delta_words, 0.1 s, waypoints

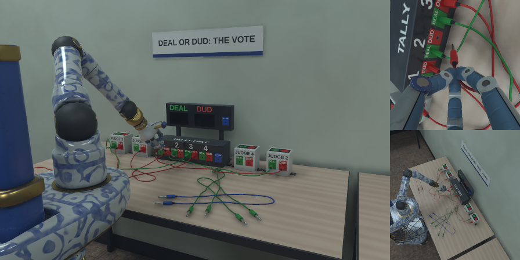R -163 383 1411, 45 75 48, -52 66 -55, 0, tips 0 -5 148, 6 4 149, -7 4 149. Base. Camera 489, 0 21 98, 100 2 0

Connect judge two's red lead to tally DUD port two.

R left 12 up 3 near 10 tipaway 1 ccw 2 tipright 1 open 23t500519490i475485481m526486482 B500500500
